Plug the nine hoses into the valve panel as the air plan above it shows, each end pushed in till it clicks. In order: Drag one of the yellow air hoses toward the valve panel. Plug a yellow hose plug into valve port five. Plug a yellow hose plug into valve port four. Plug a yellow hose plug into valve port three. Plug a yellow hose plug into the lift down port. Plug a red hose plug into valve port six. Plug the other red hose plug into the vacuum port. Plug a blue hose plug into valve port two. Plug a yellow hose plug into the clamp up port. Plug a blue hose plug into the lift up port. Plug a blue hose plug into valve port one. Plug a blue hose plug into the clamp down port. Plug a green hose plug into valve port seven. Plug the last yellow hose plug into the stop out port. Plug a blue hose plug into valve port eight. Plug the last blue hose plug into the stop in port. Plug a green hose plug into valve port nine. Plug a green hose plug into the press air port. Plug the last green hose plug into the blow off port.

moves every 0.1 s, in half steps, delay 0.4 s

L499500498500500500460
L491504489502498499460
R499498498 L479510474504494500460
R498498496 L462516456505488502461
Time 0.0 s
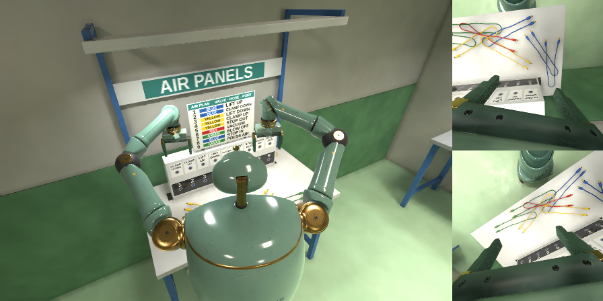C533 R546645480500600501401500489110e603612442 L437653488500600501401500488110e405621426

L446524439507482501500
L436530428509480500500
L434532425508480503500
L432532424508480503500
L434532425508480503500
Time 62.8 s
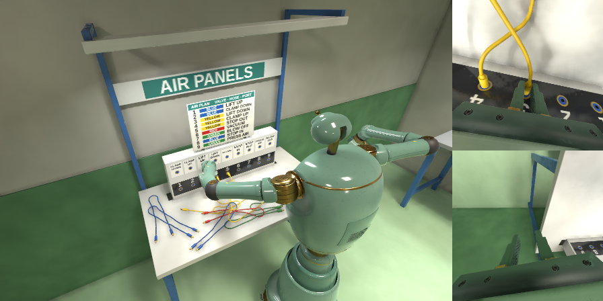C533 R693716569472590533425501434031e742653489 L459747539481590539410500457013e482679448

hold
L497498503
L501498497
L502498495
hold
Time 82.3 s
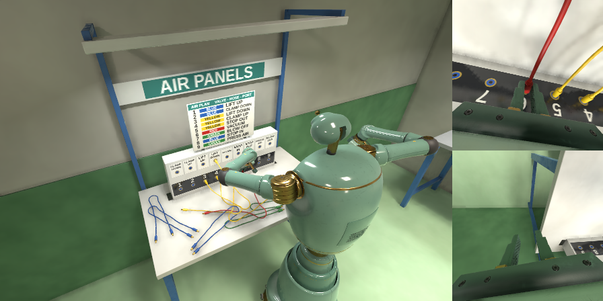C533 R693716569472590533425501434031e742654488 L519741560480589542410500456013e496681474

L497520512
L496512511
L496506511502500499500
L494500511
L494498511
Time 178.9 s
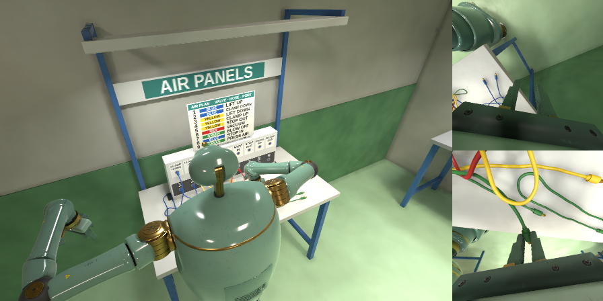C533 R544738487524595479567500574013e599677478 L350699404506598520403500526031e373654326

R502456514497554499500
R503462521497554499500
R504468529497554499500
R505476535499554498500
R508484541499552498500
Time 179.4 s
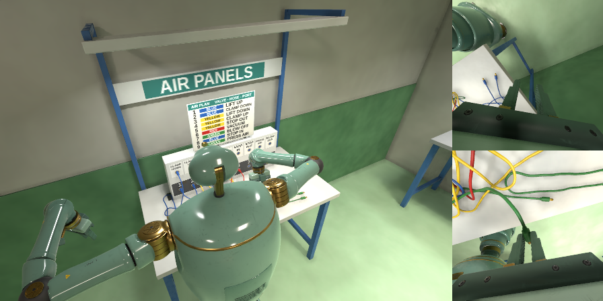C533 R544723489510594468595500530013e603669475 L350699404506598520403500526031e373654326

R508488547498554501500
R509494553500554500500
R511498557500554500500
R509498558500554500500
R509498558500554500500
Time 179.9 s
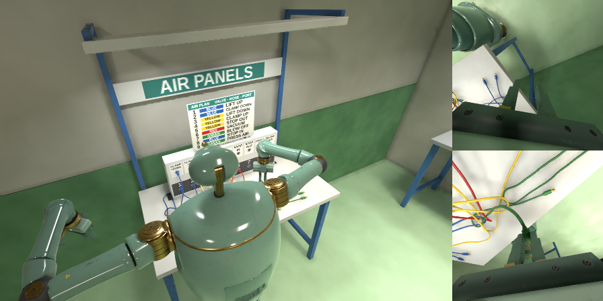C533 R546716498493593465598500479013e606665473 L350699404506598520403500526031e373654326

R509500558500554500500
R512500559500554500500
R512500559500554500500
R510500559500554500500
R507502558503552501500
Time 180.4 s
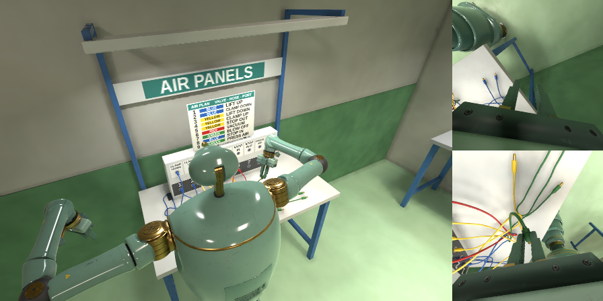C533 R549716514475592472574499432013e607665472 L350699404506598520403500526031e373654326

R505504555503554501500
R503510554500554500500
R499514551500554500500
R497518550502554499500
R493522547503554501500
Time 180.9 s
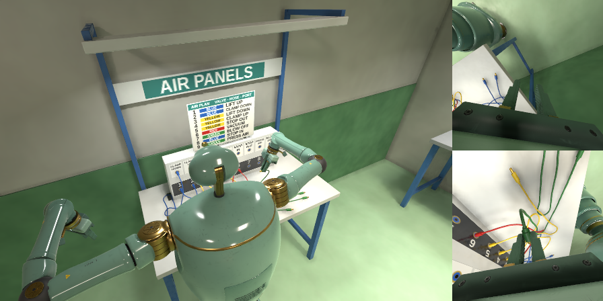C533 R551716530462592488530500405013e606665473 L350699404506598520403500526031e373654326

R490526544503554501500
R487530543502554499500e490502511
R483534543500554500500
R479536540503554501500
R480540538503554501500
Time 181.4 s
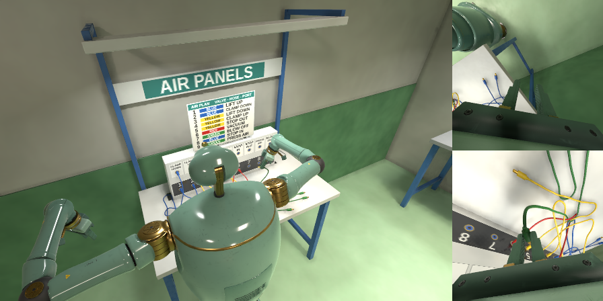C533 R551721543460591506483499401013e604667475 L350699404506598520403500526031e373654326

R480540538502552499500
R479538540502552499500
R478538543503554501500
R476534544503542501500
R476526544502524499500
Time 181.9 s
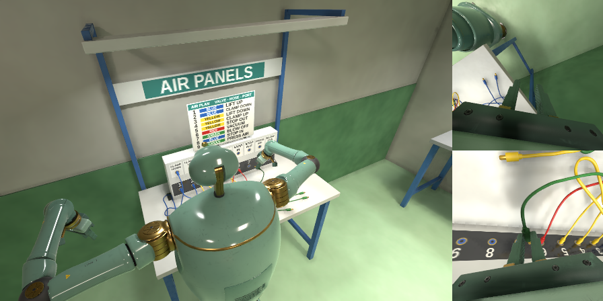C533 R546732557468591528432499427013e600670479 L350699404506598520403500526031e373655326

R480518533501512497500
hold
R498500501502500499500
hold
hold
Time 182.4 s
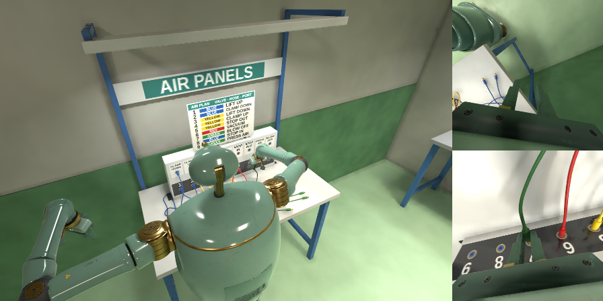C533 R541740568480590538411499455013e589675486 L350699404506598520403500526031e373655326

hold
R497510508495498498500
R494520516489498494500
R492520517490498493500
R493514514493500494500
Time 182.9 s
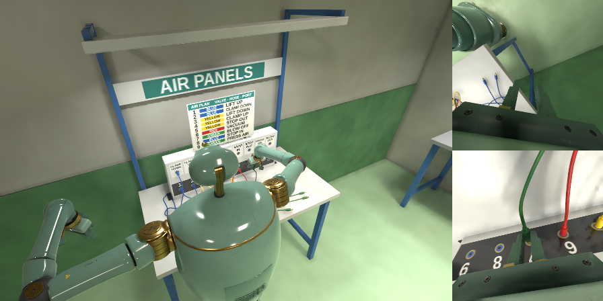C533 R540741570481590540410500457013e587676488 L350699404506598520403500526031e373655326

R494506511497500497500
R494502511
R496500511
R494498511500500500500
R494498511
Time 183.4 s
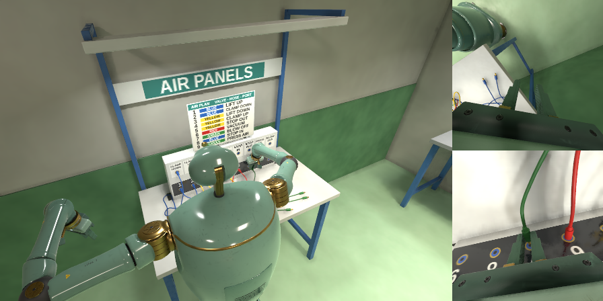C533 R538745574484594532410500456013e578678492 L350699404506598520403500526031e373655326

R495500509
R496498506
hold
hold
R498496501501500502514
